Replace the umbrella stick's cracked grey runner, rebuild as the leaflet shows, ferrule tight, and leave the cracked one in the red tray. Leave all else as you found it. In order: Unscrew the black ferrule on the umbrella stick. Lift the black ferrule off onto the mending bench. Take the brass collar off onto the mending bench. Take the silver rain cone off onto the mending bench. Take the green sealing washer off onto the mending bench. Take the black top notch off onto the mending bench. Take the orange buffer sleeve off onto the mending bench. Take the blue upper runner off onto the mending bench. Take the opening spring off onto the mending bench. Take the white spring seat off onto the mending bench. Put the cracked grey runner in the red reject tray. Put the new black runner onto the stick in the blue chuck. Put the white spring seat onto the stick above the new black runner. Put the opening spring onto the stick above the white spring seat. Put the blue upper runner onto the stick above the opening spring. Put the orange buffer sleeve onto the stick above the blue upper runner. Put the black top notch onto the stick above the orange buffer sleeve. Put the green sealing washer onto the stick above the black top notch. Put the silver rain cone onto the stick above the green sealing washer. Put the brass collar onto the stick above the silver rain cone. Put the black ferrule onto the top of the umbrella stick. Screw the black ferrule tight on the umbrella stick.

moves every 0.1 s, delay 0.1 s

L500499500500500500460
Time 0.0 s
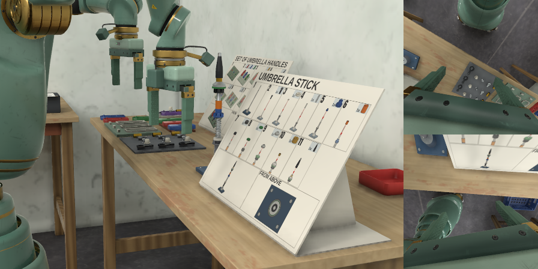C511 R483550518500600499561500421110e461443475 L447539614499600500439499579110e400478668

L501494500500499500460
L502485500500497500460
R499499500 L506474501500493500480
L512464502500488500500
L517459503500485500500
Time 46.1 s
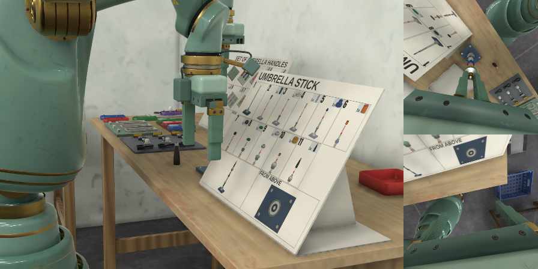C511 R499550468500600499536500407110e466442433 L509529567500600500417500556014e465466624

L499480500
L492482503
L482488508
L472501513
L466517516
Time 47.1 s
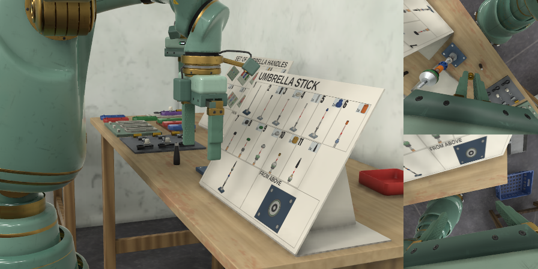C511 R499550468500600500536500407110e466442432 L489540576500600500417500556014e459470639

L487550506
L489550505
L490551504
L493550504
L495550503
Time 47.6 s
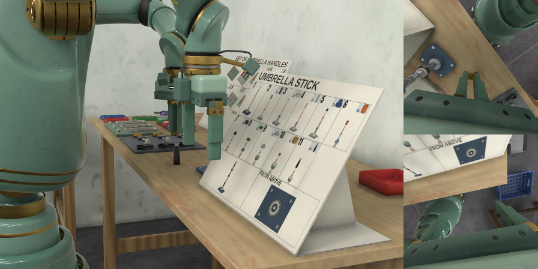C511 R499550468500600499536500407110e466442433 L483567578499600500417500556014e460485642

L496543502
L497533500
L499522500
L500516500
L500509500
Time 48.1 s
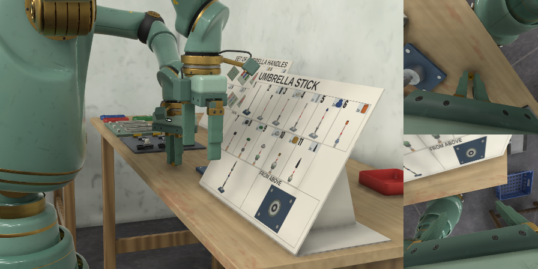C511 R499550468500600499536500407110e466442433 L482586579500600500417500556014e461498641

hold
L500501500
hold
hold
L499501500500500500533
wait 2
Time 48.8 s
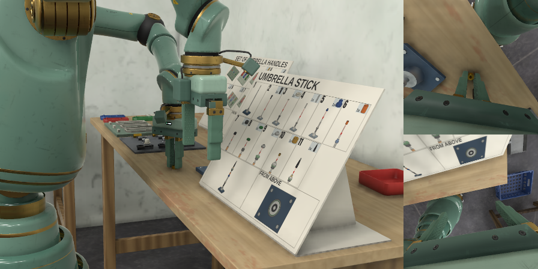C511 R499550468500600499536500407110e466442433 L482587579500600500417500556029e461500640

hold
L500494500
L500484500
L501469500
L501455500
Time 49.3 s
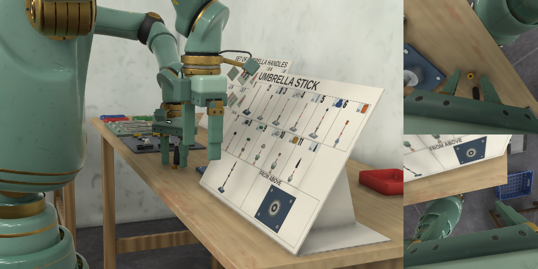C511 R499550468500600499536500407110e466442433 L482586579500600500417500556047e461498641

L501446499
L502443498500500500500
L504443498
L505443497
L508443496
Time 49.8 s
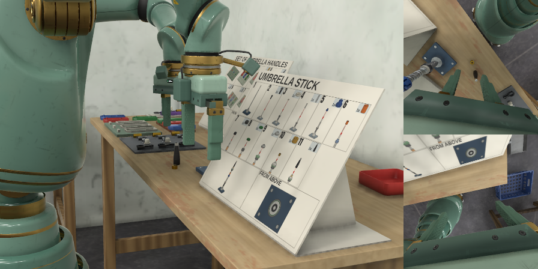C511 R499550468500600499536500407110e466442433 L483561579500600500417501556047e459481643

L511443495e496470494
L515445493e498473490
L521448490
L530457486
L539470481
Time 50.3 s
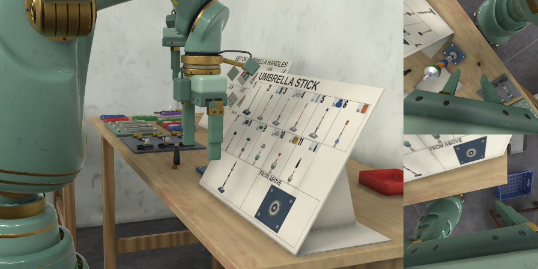C511 R499550468500600499536500407110e465443433 L489531576500600500417500556047e457465639

L541486480
L536500483
L524513489
L511524496
L503527500
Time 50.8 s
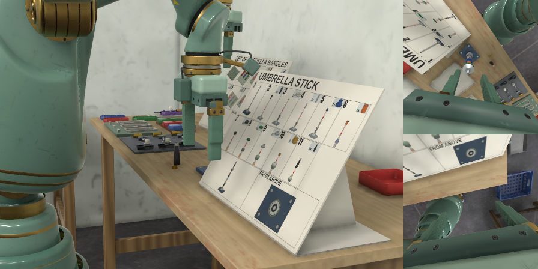C511 R499550468500600499536500407110e465442433 L508522567499600500417499556047e464463624

L500522500
L499514500
L499506500
hold
hold
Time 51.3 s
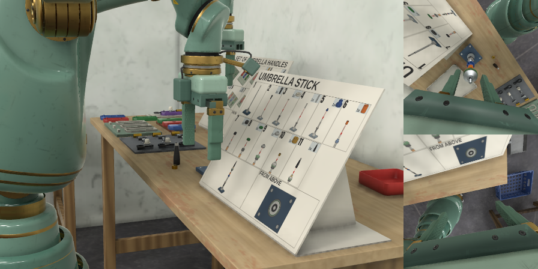C511 R499550468500600499536500407110e465443433 L509533567500600500417500556047e465468624

hold
L500500500500500500476
hold
hold
hold
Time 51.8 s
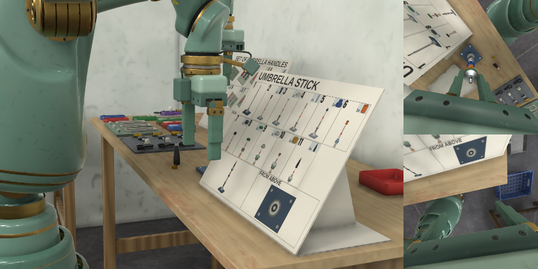C511 R499550468500600499536500407110e465443433 L509533567500600500417500556031e465468624

L499495500
L499487500
L499478500
L499472500
L497475506
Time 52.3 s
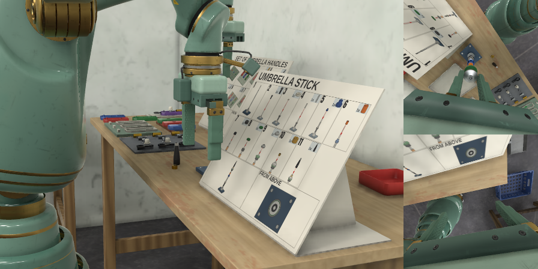C511 R499550468500600499536500407110e465443433 L509528567500600500417500556031e465466624

L493485517
L489501529
L487517536
L486530535
L488539530
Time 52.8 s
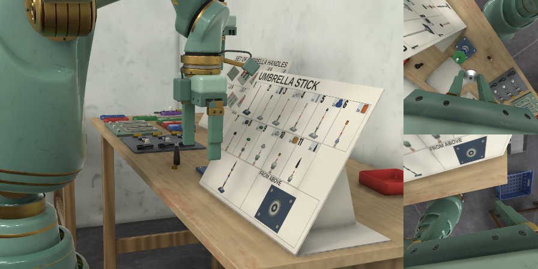C511 R499550468500600500536500407110e465443433 L505526579500600500417501556031e460463634

L491545524
L493548519
L494549516
L494549514
L495550511
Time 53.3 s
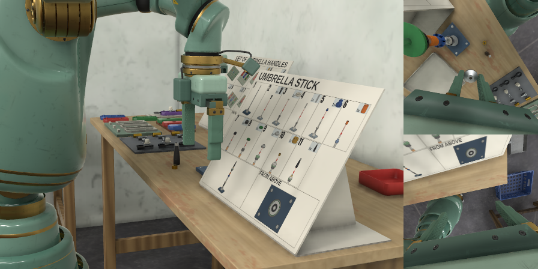C511 R499550468500600500536500407110e465443433 L500551591500600500417500556031e457476645

L496551509
L497551507
L498550506
L498543504
L499532502
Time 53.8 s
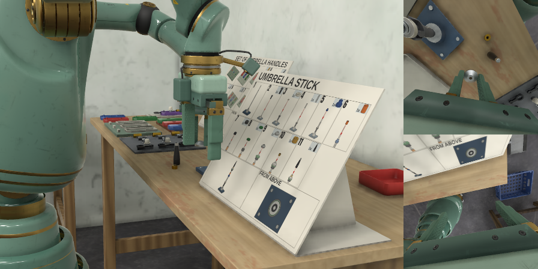C511 R499550468500600499536500407110e465443433 L499578595499600500417500556031e457492647

L500522500
L500515500
L499509500
hold
hold
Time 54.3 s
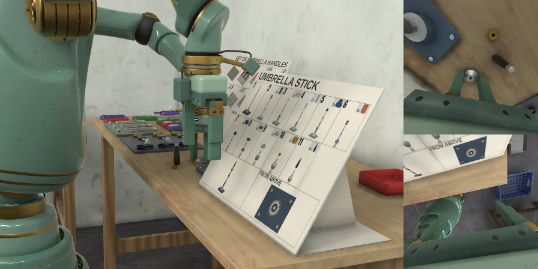C511 R499550468500600499536500407110e465443433 L498587595500600500417500556031e458499645

hold
L500499500500500500518
hold
hold
hold
L500494500
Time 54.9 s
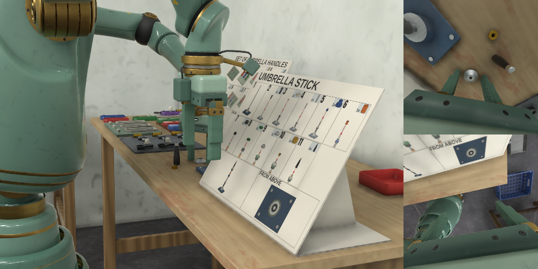C511 R499550468500600499536500407110e465443433 L498587595500600500417500556049e458499645

L500484500
L500470499
L500456499
L500447498
L500444497
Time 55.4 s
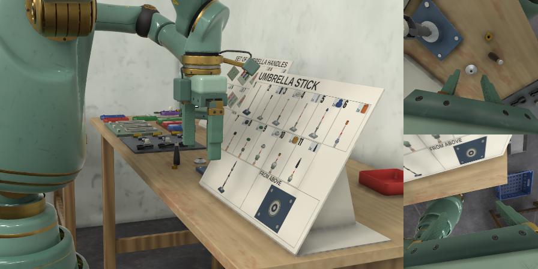C511 R499550468500600499536500407110e465443433 L499576595500600500417500556049e457492647

L501443494
L502443493
L503444490
L504445488
L505447483
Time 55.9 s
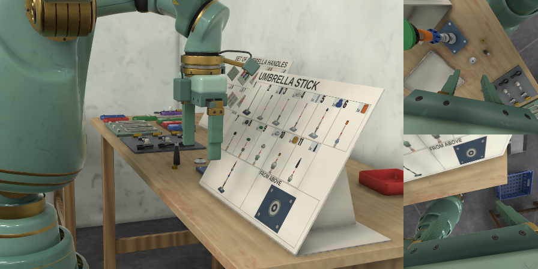C511 R499550468500600499536500407110e465443433 L500546592500600500417500556049e455474647

L507449478
L511457469
L515469459
L516485458
L513499464
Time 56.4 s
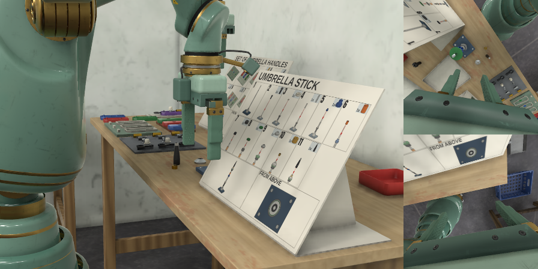C511 R499550468500600499536499407110e465442433 L505522578500600500417500556049e459461633

L508513476
L504525489
L501529498
L500525501
L500516501
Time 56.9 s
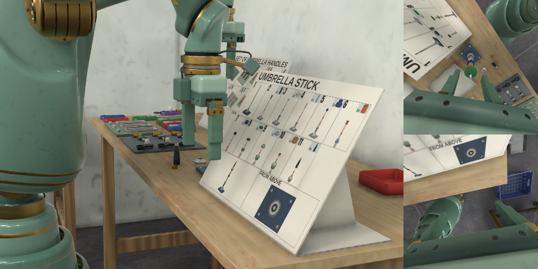C511 R499550468500600499536500407110e465443433 L509530567500600500417500556049e465466623

L500507500
hold
hold
L499499500500500500476
hold
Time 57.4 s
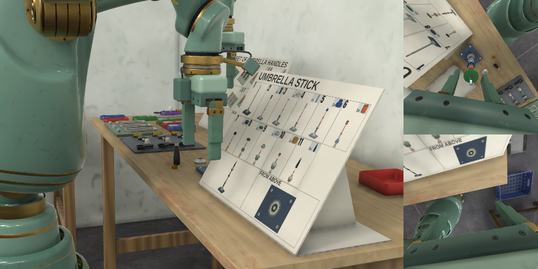C511 R499550468500600499536500407110e465443433 L510534567500600500417500556049e466468624

hold
hold
L500498501
L500491501
L499482500500500500490
L499473500e496489500
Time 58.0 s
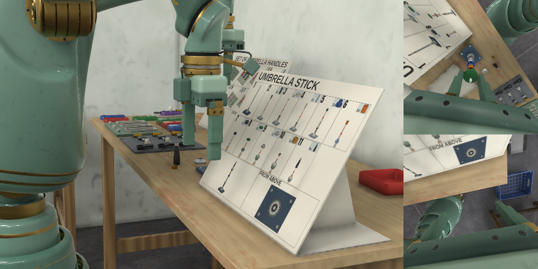C511 R499550468500600499536500407110e465443433 L510531567500600500417500556033e465467624

L497470500
L486478502
L474491504
L464508506
L459523507
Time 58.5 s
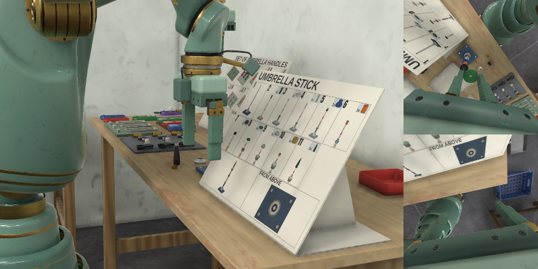C511 R499550468500600500536500407110e465443433 L502522568501600500417500556032e462461627

L461535506
L467542506
L473546505
L476548504
L480549503
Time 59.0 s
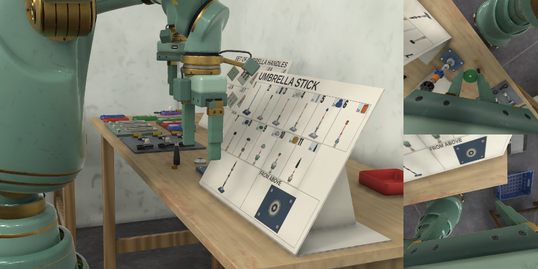C511 R499550468500600500536500407110e465443433 L485542571500600500417500556032e460470637

L483550502
L485551502
L487552502
L490552502
L493549501
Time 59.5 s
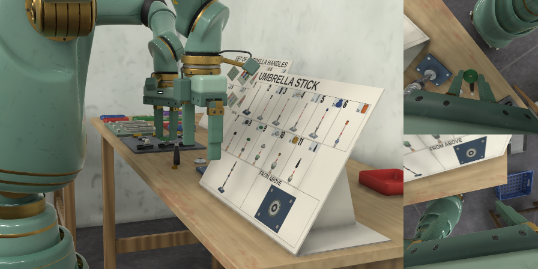C511 R499550468500600499536500407110e465443433 L477570572499600500417499556032e463486638

L496539501
L498528500
L500518500500500499500
L500512500
L500506500
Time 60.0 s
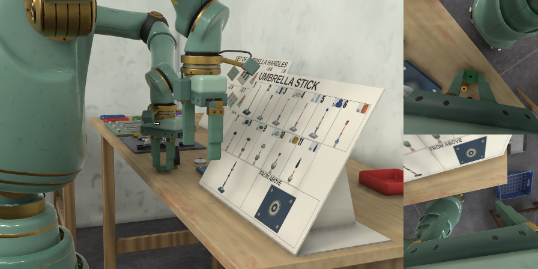C511 R499550468500600499536500407110e465443433 L475586572500600500417500556032e463499636

hold
hold
L500499500500500500517
hold
hold
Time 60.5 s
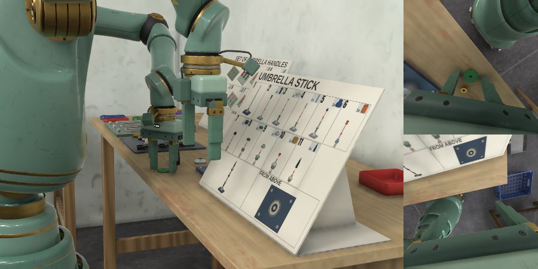C511 R499550468500600499536500407110e465443433 L475588572500600500417500556050e463500636

L499500500
L499495500
L500486500
L501472500
L501460500
L501453500
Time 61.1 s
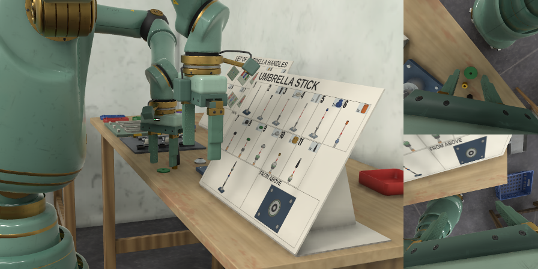C511 R499550468500600499536500407110e465443433 L476582572500600500417500556049e463496637

L502450499
L505449499
L507449499e495472502
L508450498
L511450498
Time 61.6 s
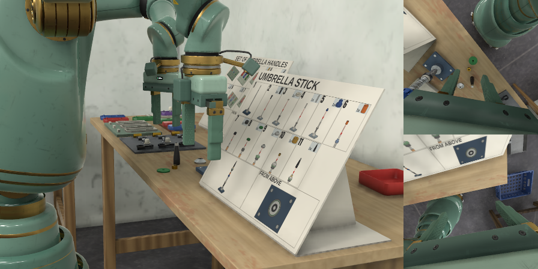C511 R499550468500600499536500407110e465443433 L478556572500600500417500556049e461479639

L515451498
L518452497
L523455496
L529459494
L536469493
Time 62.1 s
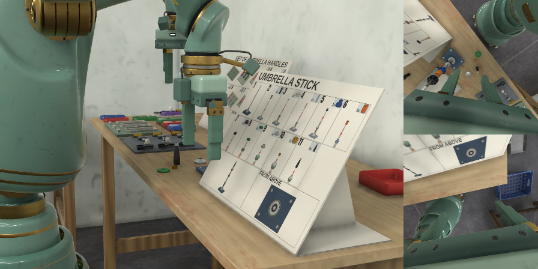C511 R499550468500600499536500407110e466442433 L487530571500600500417500556049e459465637

L543480493
L542492493
L536502494
L523511496
L511518499
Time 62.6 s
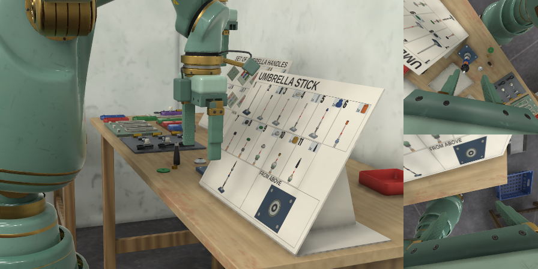C511 R499550468500600499536500407110e466442433 L507521567499600500417499556049e463461625

L503524500
L500528501
L499526500
L499519500
L499511500
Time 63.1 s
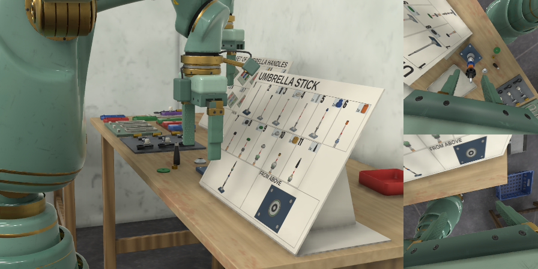C511 R499550468500600499536500407110e465442433 L510533567500600500417500556049e466468624

hold
hold
hold
L500500500500500500467
hold
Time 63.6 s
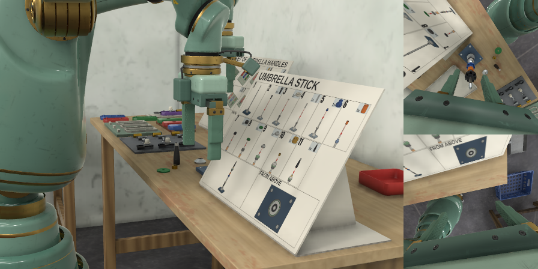C511 R499550468500600499536500407110e465442433 L509536567500600500417500556049e466470624

hold
hold
L499496500
L499490500
L499482500
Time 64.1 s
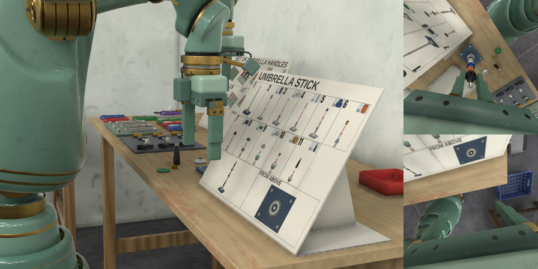C511 R499550468500600499536500407110e466443433 L509536567500600500417500556025e466470624

L499474500
L499472500
L499473500
L499480507
L499488519
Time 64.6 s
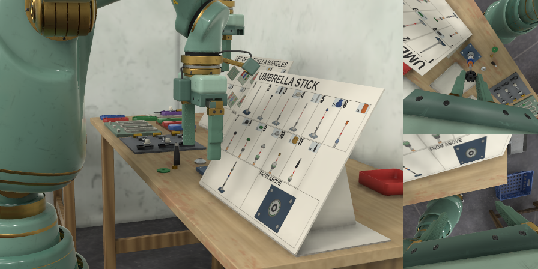C511 R499550468500600499536500407110e465442433 L509523567500600500417500556025e464463623

L497501532
L496516541
L497530541
L497538536
L497544530
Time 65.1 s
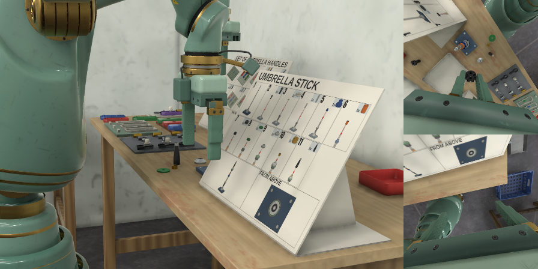C511 R499550468500600500536500407110e465443433 L508530585500600500417500556025e459464636

L498547526
L498549522
L498550519
L499550517
L499551514
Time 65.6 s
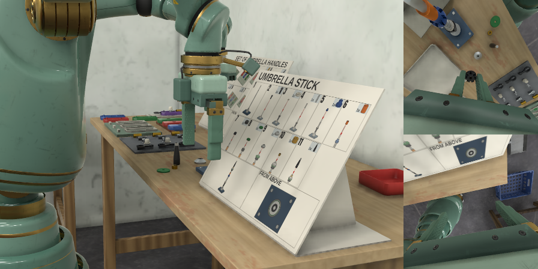C511 R499550468500600499536500407110e465442433 L507556597499600500417500556025e457478645

L499552511
L499551508
L499544505
L499534503
L500523501
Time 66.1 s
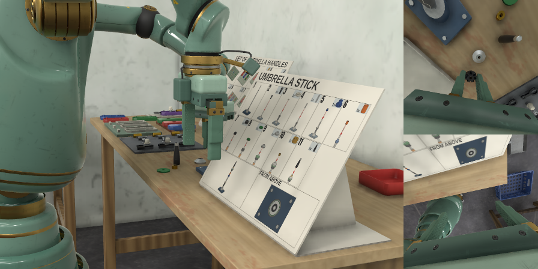C511 R499550468500600499536500407110e465442433 L506580602499600500417499556025e458494646

L500516500
L500509500
L499504500
hold
hold
L499500500500500500517
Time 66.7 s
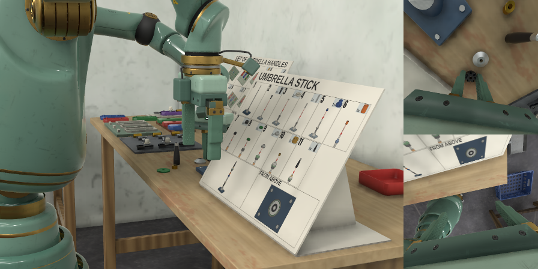C511 R499550468500600499536500407110e465442433 L506588602500600500417500556025e458499645

hold
hold
hold
L500494499
L500484499
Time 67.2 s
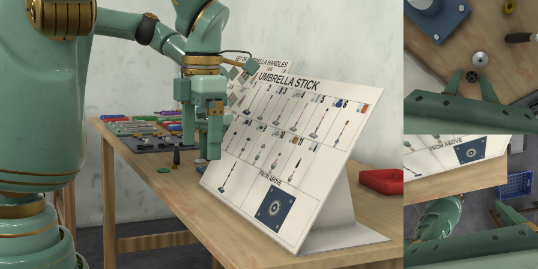C511 R499550468500600499536500407110e466443433 L506588602500600500417500556042e458499645

L500476498497497500500
L500473497492491501500
L499472495488487502500
L499472493487486502500
L499473491486486501500
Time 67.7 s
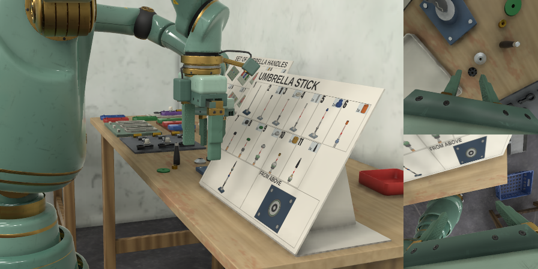C511 R499550468500600499536500407110e465442433 L506576601499600490411504546042e455495650

L499473490486486501500
L498474488486486502500
L499475487487486502500
L499476485487486502500
L500476483486486502500
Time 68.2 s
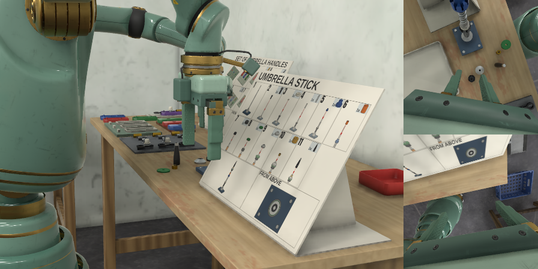C511 R499550468500600499536500407110e465443433 L506562595503594466402510520042e448495657

L500478482486486502500
L500480480486486501500
L500481479486486501500
L501482477486486501500
L502484476487486501500
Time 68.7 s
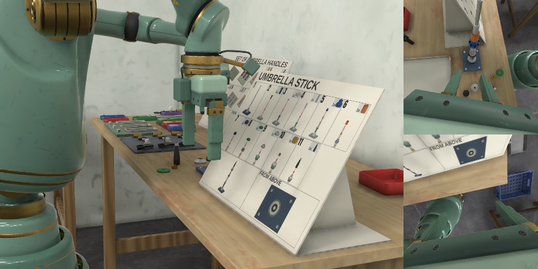C511 R499550468500600499536500407110e465443433 L506551585512583446401509491042e444498661

L503486475486486502500
L504488474487488502500
L505491473489490501500
L505494474493492500500
L505497478
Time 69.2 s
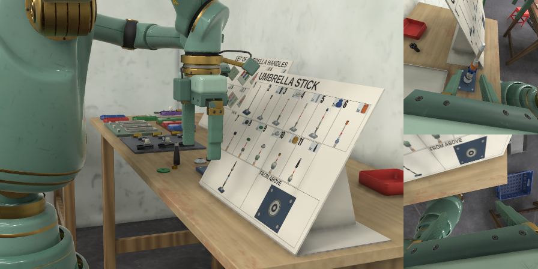C511 R499550468500600499536500407110e465442433 L508545573523571434405501469042e444504660

L504499485
hold
hold
hold
hold
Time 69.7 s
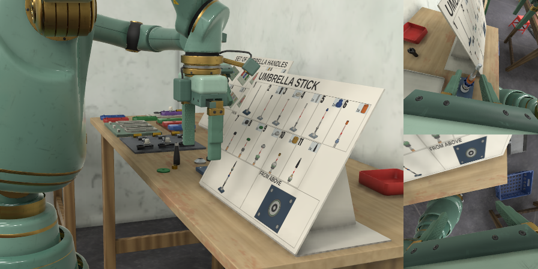C511 R499550468500600499536500407110e465442433 L510544565527568432407500464042e447505656

L500500499499500500467
hold
L500499500500500500500
L500499501
L500494501
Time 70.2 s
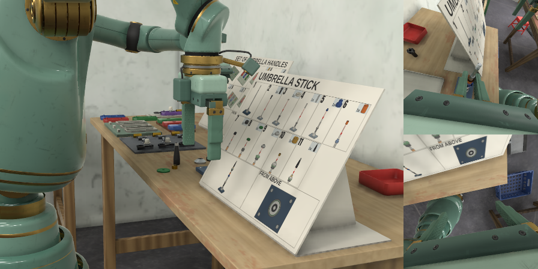C511 R499550468500600499536500407110e465442433 L510544565526568432407500464015e447506656

L499485501
L499471500
L499457500
L499452500
L499456500
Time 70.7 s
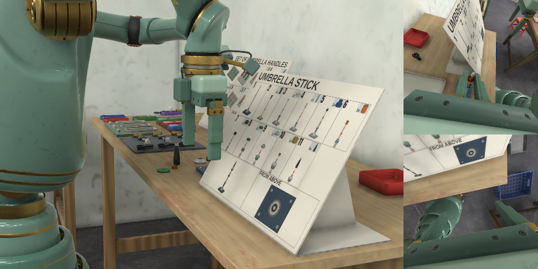C511 R499550468500600499536500407110e465442433 L510533565527568432407500464015e448500657

L496468506
L490482518
L484499531
L481515539
L481529540
